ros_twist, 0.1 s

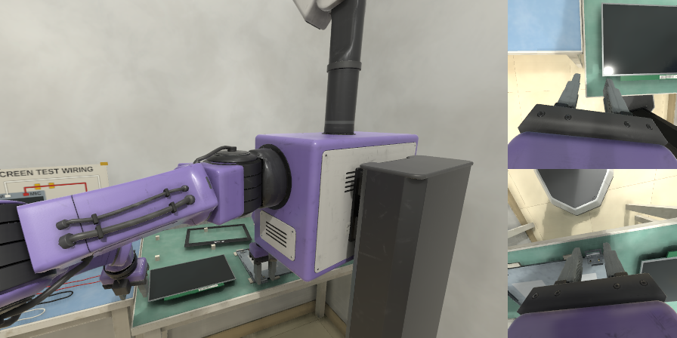R 275 26 27, 0 0 -100, 17 99 0, 40. L 364 401 75, 39 -16 -91, -37 -93 0, 44. Base. Camera -275 425 538, 82 -53 -21, -54 -84 1

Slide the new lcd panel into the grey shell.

right_twist: {linear: {x: 0.015, y: 0.006, z: 0.095}, angular: {x: 0.00, y: 0.00, z: -0.17}}
right_gripper: {position: 0.070}
left_twist: {linear: {x: 0.022, y: -0.008, z: -0.006}, angular: {x: 0.04, y: 0.09, z: -0.35}}
left_gripper: {position: 0.070}
cmd_vel: {linear: {x: 0.000, y: 0.000}, angular: {z: 0.00}}
